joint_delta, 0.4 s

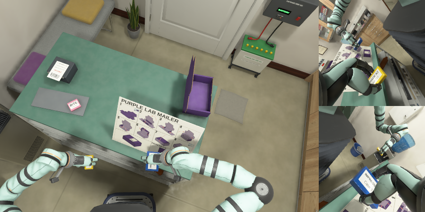R joints 79 81 -80 134 109 -45 -9, 342 -139 1071, 11 0 -99, 8 100 1, 55, tips 12 8 105, 17 78 107, 4 73 106. L joints 30 53 -20 132 111 -96 1, 341 152 1053, 14 -1 -99, -4 100 -1, 31, tips 13 -21 104, 18 -64 105, 3 -64 105. Torso joints 335. Base. Camera 191 -85 2101, 38 -8 -92, -2 -100 8

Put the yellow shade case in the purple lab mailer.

R500500500500500500499485t500515499i500499499m500490498 L500500500500500500500485t501486496i500510498m500505499 B456376558
